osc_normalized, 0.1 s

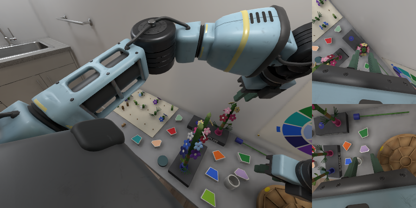R 497 -94 135, 31 20 -93, 31 -94 -10, 38. L 625 66 258, 30 25 -92, 68 -73 2, 27. Base. Head 44 42. Camera 176 58 523, 53 52 -67, 70 -71 0

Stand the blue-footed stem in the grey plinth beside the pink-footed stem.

[0.031, 0.009, -0.016, 0.006, 0.067, -0.097, 0.31, -0.012, 0.014, 0.014, 0.013, -0.031, -0.108, 0.51, 0.000, 0.000, 0.000, 0.000, 0.000]
